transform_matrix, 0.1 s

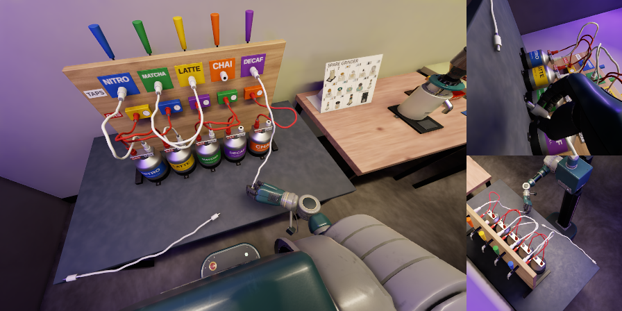R 338 -173 79, 72 22 -65, 16 87 47, 12, tips 16 34 124, 22 62 125, 5 60 125, -10 43 56, -22 41 51. Base. Head -16 56. Camera 117 -23 719, 54 -15 -83, -28 -96 0
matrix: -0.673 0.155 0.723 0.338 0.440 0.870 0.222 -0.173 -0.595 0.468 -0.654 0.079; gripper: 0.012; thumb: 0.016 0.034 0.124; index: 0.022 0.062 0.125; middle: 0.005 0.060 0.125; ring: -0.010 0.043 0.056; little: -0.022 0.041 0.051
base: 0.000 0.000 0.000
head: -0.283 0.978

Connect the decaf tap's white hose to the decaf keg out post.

matrix: -0.596 0.037 0.802 0.373 0.402 0.878 0.258 -0.186 -0.695 0.476 -0.539 0.093; gripper: 0.000; thumb: 0.019 0.066 0.109; index: 0.021 0.046 0.119; middle: 0.005 0.046 0.118; ring: -0.011 0.044 0.055; little: -0.021 0.041 0.051
